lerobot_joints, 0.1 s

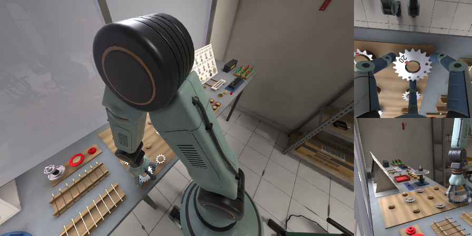R joints -17 16 140 -6 17 -39, 282 96 26, 0 1 -100, 47 88 1, 81, tips 0 -49 147, 42 24 147, -42 24 147. Torso joints 280. Base. Camera 22 149 673, 42 -52 -74, -77 -63 0
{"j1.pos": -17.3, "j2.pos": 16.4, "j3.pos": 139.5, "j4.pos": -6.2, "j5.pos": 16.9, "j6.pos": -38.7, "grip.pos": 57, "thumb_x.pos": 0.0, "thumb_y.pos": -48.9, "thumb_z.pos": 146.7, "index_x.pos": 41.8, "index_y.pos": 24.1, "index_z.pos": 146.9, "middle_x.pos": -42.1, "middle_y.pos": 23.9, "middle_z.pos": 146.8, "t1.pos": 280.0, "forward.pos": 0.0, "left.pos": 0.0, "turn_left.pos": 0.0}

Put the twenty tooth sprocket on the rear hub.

{"j1.pos": -17.2, "j2.pos": 14.4, "j3.pos": 139.5, "j4.pos": -5.5, "j5.pos": 18.8, "j6.pos": -39.5, "grip.pos": 47, "thumb_x.pos": 0.0, "thumb_y.pos": -46.0, "thumb_z.pos": 146.2, "index_x.pos": 38.8, "index_y.pos": 22.3, "index_z.pos": 146.6, "middle_x.pos": -38.1, "middle_y.pos": 21.3, "middle_z.pos": 146.6, "t1.pos": 280.0, "forward.pos": 0.0, "left.pos": 0.0, "turn_left.pos": 0.0}
